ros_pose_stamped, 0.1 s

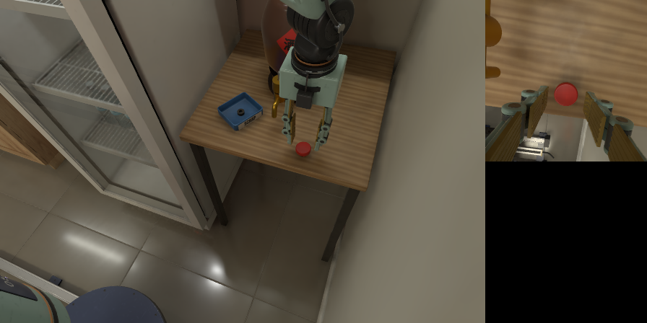R 713 -480 72, 0 0 -100, 0 -100 0, 58. Base. Camera 207 -575 720, 49 28 -83, 37 -92 -9
pose: {position: {x: 0.7130, y: -0.4795, z: 0.0720}, orientation: {x: -1.000, y: -0.002, z: 0.002, w: 0.002}}
gripper: {position: 0.0584}
base: {forward: 0.0000, left: 0.0000, turn_left: 0.000}

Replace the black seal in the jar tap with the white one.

pose: {position: {x: 0.7126, y: -0.4795, z: 0.0716}, orientation: {x: -1.000, y: 0.000, z: 0.000, w: 0.000}}
base: {forward: 0.0000, left: -0.0001, turn_left: 0.000}
